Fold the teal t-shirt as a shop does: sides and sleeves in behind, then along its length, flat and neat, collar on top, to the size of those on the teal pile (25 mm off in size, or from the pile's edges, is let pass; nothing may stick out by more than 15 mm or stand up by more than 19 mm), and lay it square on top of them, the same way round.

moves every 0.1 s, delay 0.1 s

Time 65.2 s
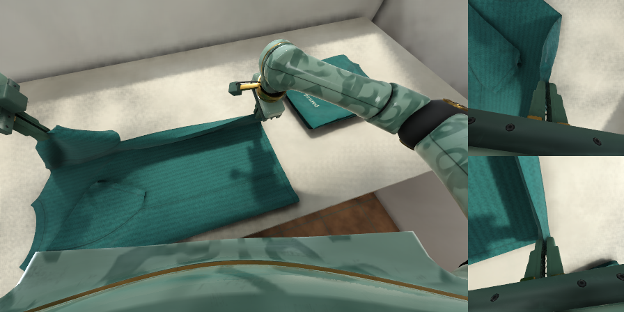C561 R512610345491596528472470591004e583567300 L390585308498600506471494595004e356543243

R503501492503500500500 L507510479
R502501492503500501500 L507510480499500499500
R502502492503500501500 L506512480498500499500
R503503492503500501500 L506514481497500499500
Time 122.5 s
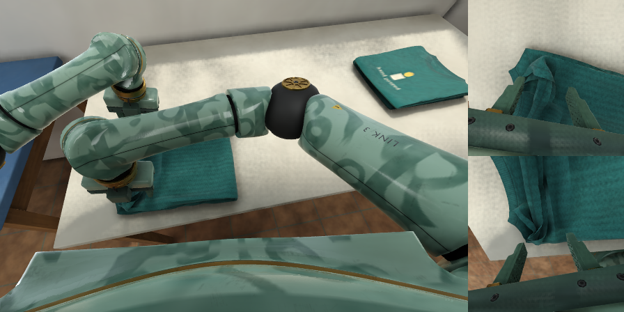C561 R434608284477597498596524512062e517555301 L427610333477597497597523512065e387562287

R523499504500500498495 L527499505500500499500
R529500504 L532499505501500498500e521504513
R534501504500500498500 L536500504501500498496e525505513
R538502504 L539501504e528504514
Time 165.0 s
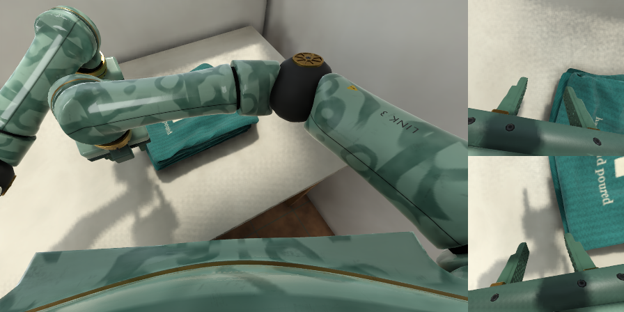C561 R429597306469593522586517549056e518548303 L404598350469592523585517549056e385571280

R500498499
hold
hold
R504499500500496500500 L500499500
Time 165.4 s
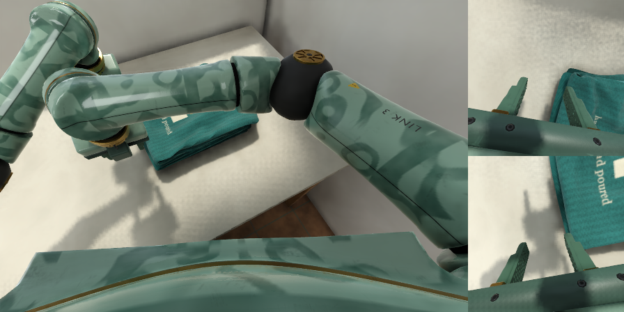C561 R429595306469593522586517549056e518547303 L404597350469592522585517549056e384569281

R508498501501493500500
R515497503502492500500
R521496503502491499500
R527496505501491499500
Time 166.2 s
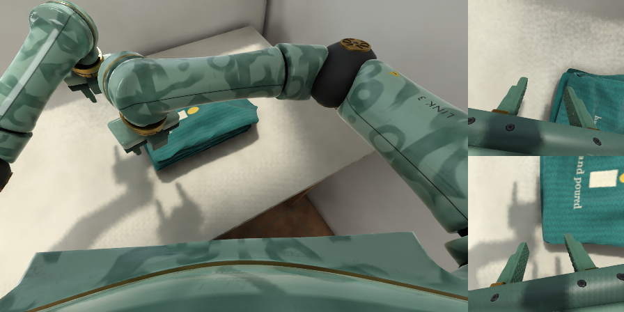C561 R446593310466592518573514567056e536547310 L404597350469592522585517549056e384569281

R542495512502492499500
R542496513501492499500
R541496515501491499500
R538497515501491499500
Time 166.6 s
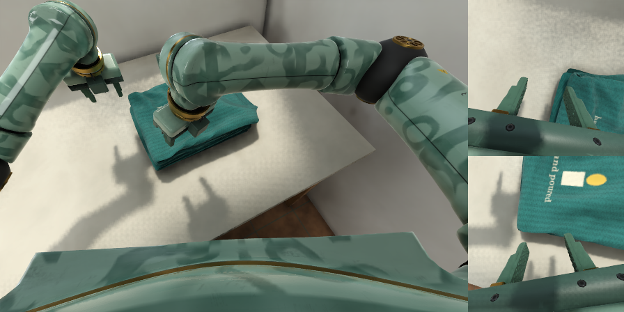C561 R466590316464592516563511577056e560548312 L404597350469592522585517549056e384569281

R535498516501492499500
R535500518501492499500
R536500520501492499500
R539501522502492499500
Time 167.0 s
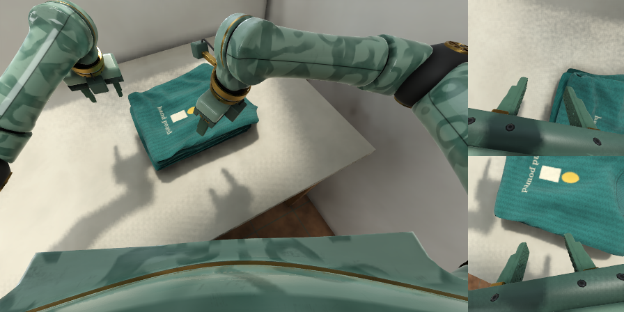C561 R480589322463592514554509584056e572549310 L404597350469592522585517549056e384569281

R541501524502492499500e533506487
R544502525501492499500e532506485
R544502525501492499500
R544502526502492499500
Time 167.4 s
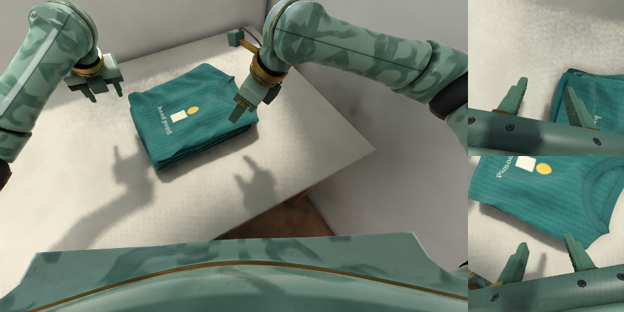C561 R499590332463592511543507590056e587551304 L404597350469592522585517549056e384569281

R543502524502492499500
R541502523502491499500
R537503521502491499500
R531502518502492499500
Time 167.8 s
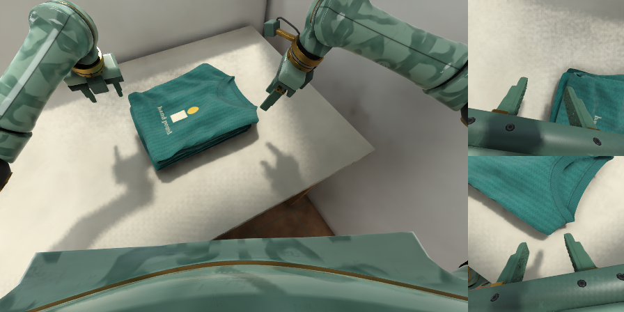C561 R520591344462592508529504596056e599551296 L404597350469592522585517549056e384569281

R526501515502492499500
R518501510502492499500
R511501505502493499500
R506500502501495499500
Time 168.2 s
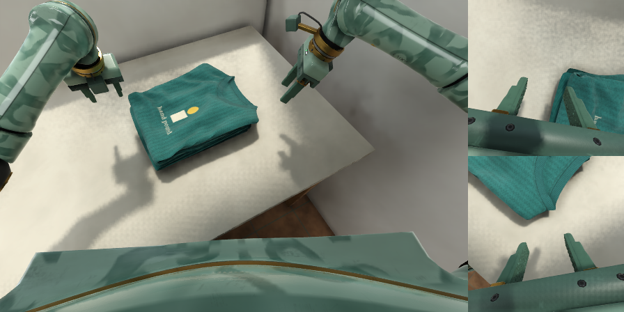C561 R530592350463593506517501599056e600551295 L404597350469592522585517549056e384569281

hold
hold
hold
R498501503501500503508
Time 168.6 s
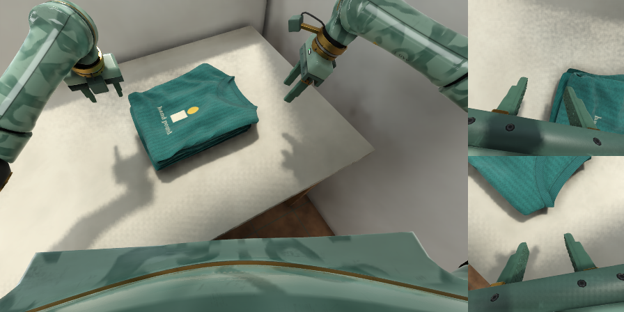C561 R531592350463593505514500599056e600551295 L404597350469592522585517549056e384569281

R496502507501499505516
R494505512500499506500
R492508517500499506508
R491510522501499506500
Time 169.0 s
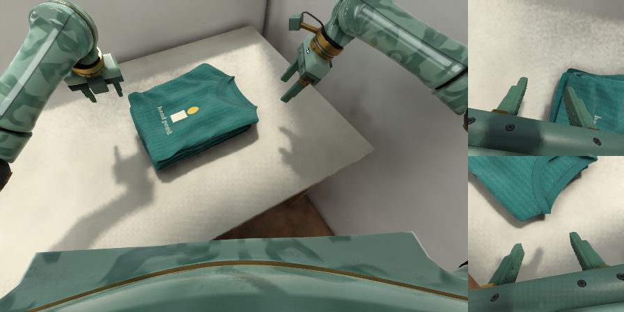C561 R529594355456590505513501599080e599553296 L404597350469592522585517549056e384569281

R490511525501499506507
R489513527501499506500
R489513527502499505508
R489512528502499505500
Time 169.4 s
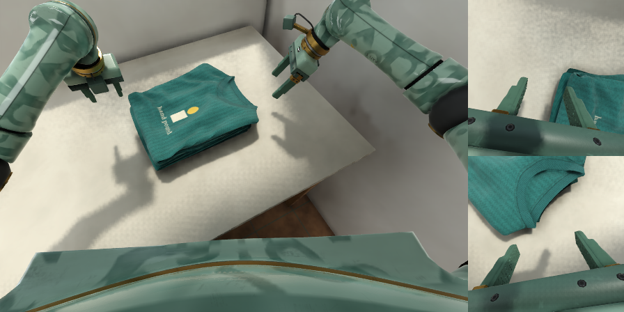C561 R525599366448585504510501599095e590558300 L404597350469592522585517549056e384569281

R489511527501499506508
R490510524501499506500
R492508520502500505508
R494505514502500505500
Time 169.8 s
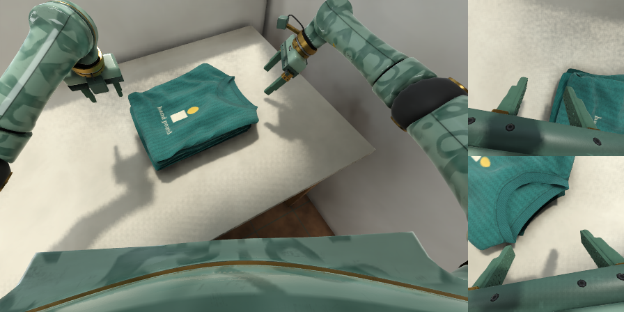C561 R520604377441580504508501600110e577559305 L404597350469592522585517549056e384569280

R496503509501499505500
hold
R499500501501500501500
hold
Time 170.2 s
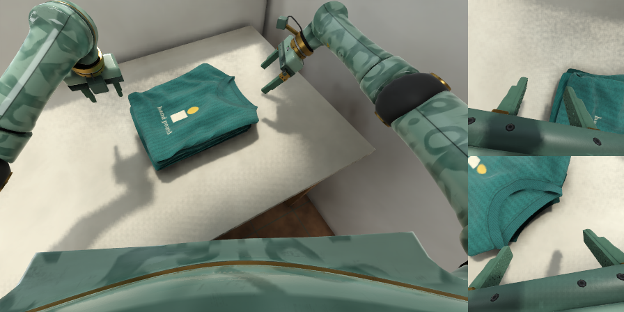C561 R519606380436577504507500600110e569559307 L404597350469592522585517549056e384569280

hold
R499496497497504500496 L501500500499500501500e498495502
R496493495495507500492 L502500501499501502500e499493504
R494488492494508500500 L503499503499501502500
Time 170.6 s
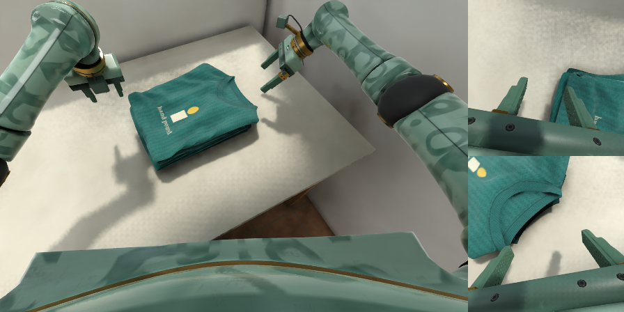C561 R518605380436577505511503599102e571559307 L404597350468592521585519549056e384568281

R490484488494509500496 L505499504499501502500
R488482484494509500500 L507500505499501503500
R486481482494508501496 L509499507500501503497e507495510
R486481481494507501500 L510499509500500502500
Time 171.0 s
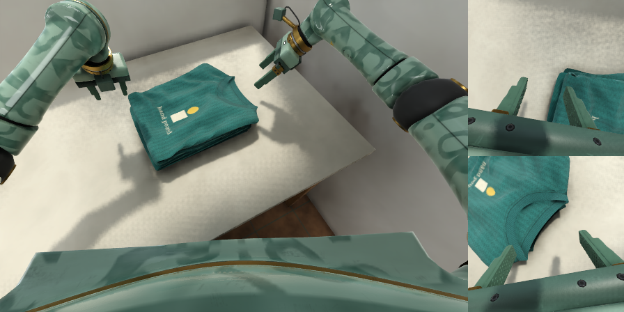C561 R514598374437577507524511596094e577560305 L407597352464591520585523547056e386567284

R484482480494508500496 L512500510499500502500
R484486480494508500500 L513500511499501502500e513494512
R485491480494508500496 L514499511500501502500e511491512
R484496479494508500500 L514500512500501502500e513493513
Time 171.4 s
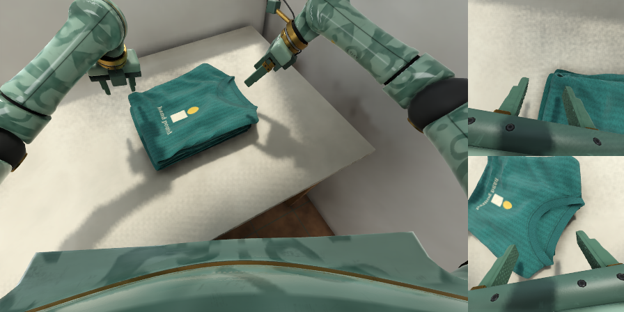C561 R507591366438578508536520591086e582558303 L412597357462590519585526546053e391565289

R484499479494508501495 L514501513499501502500e517497513
R483501478493508501500 L515500513499501502500
R480502476493508500496 L516499513500501502500
R478504473494508500500 L516499513500501502500
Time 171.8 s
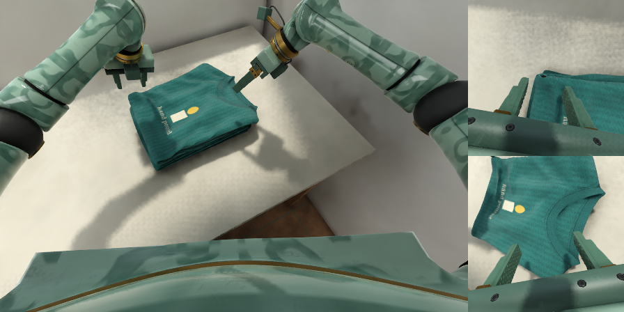C561 R499591357438578508547528583077e585558302 L419597363459589518584530545053e398563295

R478504472494509500495 L516500513500501503500
R478504471494509500500 L516500513500501503500
R477504471494508500496 L515500513499501502500
R477505471494508500500 L514500512499501502500
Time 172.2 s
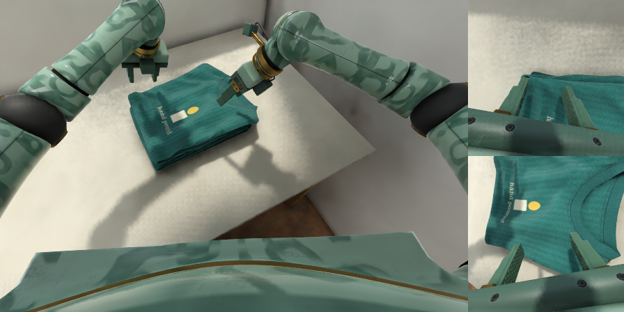C561 R489593345440579510558535573068e584559302 L426598369456588518584533543053e408561300

R478505472494508500495 L514499512500501502500
R479504473494508500500 L513499511500501502500
R480504474494509500496 L512500510500501502497
R482505476494509500500 L511500509500501502500
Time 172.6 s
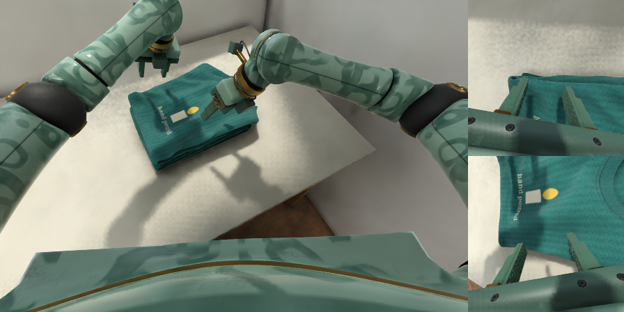C561 R479596333441580510567542562059e580561303 L431598374453587517583537542053e418558303

R484504479494508500495 L510500508499501502500
R486503482494508500500 L508499507499501503500
R489502485494509501496 L506499505
R492502489494509501500 L504499503500501502500
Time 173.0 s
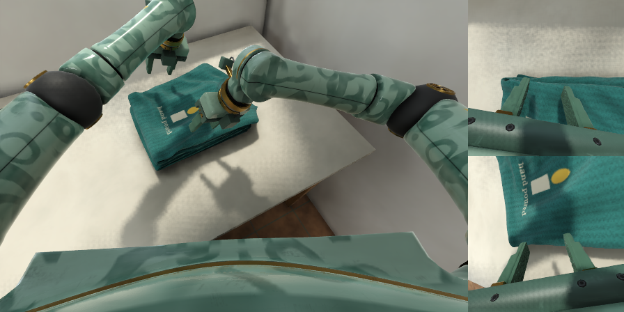C561 R472598324442581510574547548050e575562304 L435598377450585517582540540050e426555306

R495501494494508500500 L502499502500501502500
R498500497 L501499501500500501500
R500500499499501500500
hold
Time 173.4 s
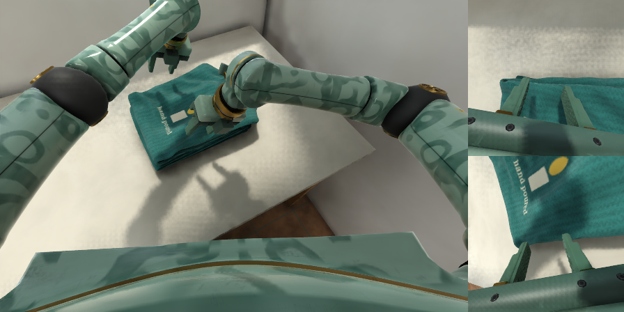C561 R470598322443581510578550538050e573563305 L436598378448584517581542540050e430554306

hold
hold
R499499499e497511496
Re493524490
Re491530486
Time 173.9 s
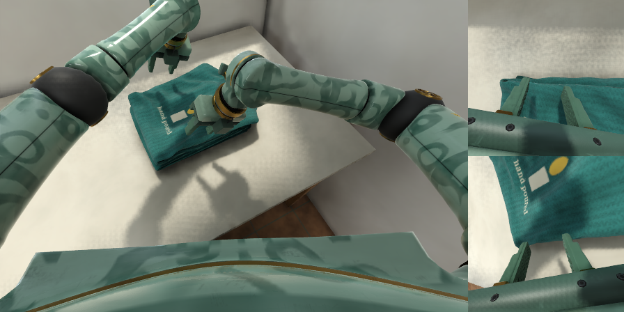C561 R470598322443581510578550538050e572565304 L436598378448584517581542540050e429554306

Re489531485
Re487529485
Re491518489
hold
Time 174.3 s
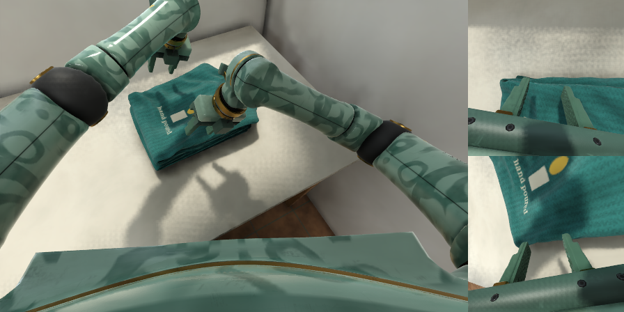C561 R470598322442581510578550538050e568578298 L436598378448584517581542540050e429554306

hold
hold
hold
hold
B502495501
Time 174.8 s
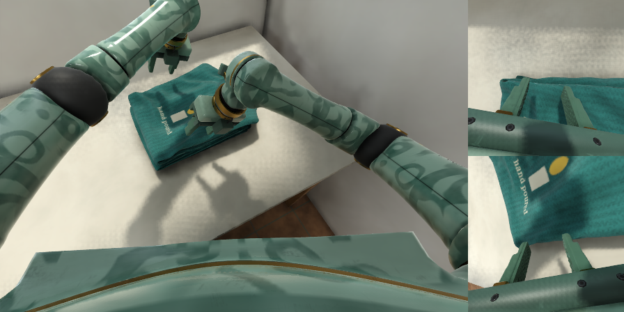C561 R470599322443581510578550538050e567580297 L436598378448584517581542540050e430554306

B506487502
B510479502
B514471503
B517464504
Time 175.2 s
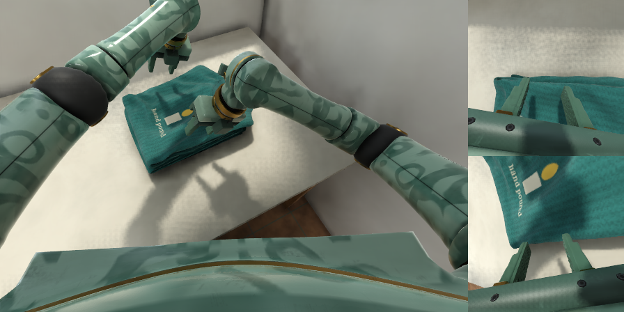C561 R470599322443581510578550538050e565579296 L436598378449584517582542540050e428554305

B519460505
B520458505
B521457505
B520458504
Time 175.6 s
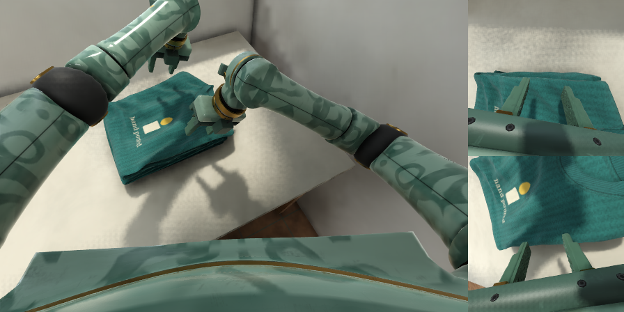C561 R470598322443581510578550538050e565579296 L436598378448584517582542540050e427554305

B518462504
L500499499 B516467504
B513474503
B509482502
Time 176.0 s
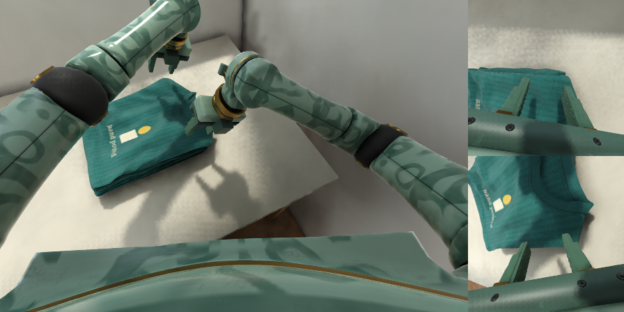C561 R470598322442581510578550538050e565579296 L436598378448584517581542540050e428554305

B504491501
hold
hold
hold
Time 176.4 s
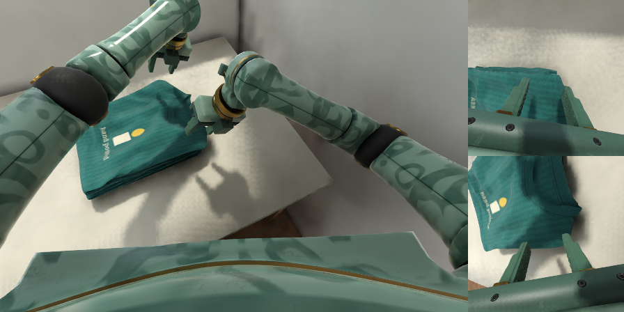C561 R470598322443581510578550538050e567580297 L436598378448584517581542540050e430554306

hold
hold
hold
R500500499
